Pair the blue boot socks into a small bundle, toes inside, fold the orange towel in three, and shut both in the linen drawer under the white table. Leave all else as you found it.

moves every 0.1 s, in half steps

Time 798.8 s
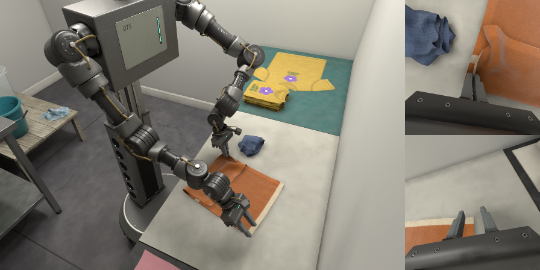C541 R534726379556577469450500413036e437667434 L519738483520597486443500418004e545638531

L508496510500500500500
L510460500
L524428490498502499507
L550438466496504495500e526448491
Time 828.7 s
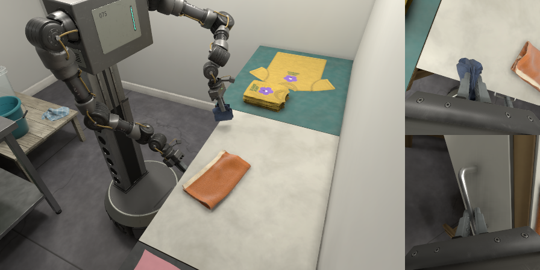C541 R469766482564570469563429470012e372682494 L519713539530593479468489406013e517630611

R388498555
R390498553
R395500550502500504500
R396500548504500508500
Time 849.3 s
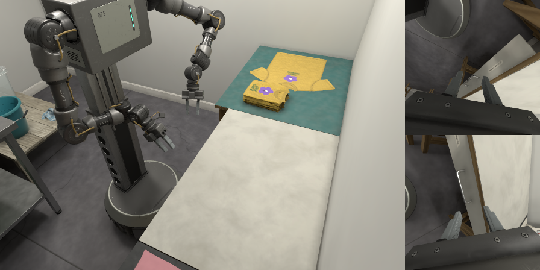C541 R451727484558577473569436467050e356682471 L476728551495588454599500489043e508634632

hold
hold
hold
hold
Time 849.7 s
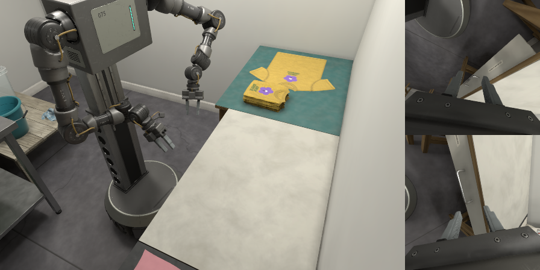C541 R451727484558577472569436467050e357682471 L476728551495588454599500489043e508634632

hold
hold
hold
hold
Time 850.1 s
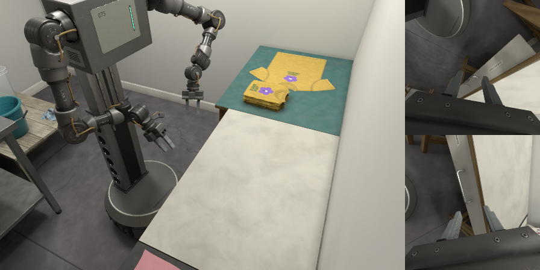C541 R451727484558577472569436467050e357682471 L476728551495588454599500489043e508634632

hold
hold
hold
hold
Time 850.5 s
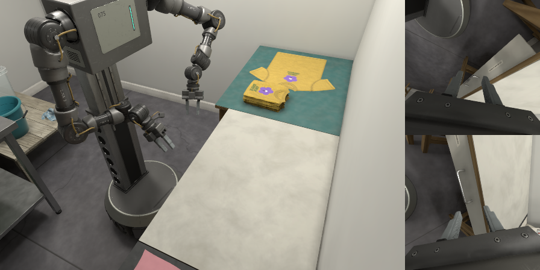C541 R451727484558577472569436467050e357682471 L476728551495588454599500489043e508634632

done
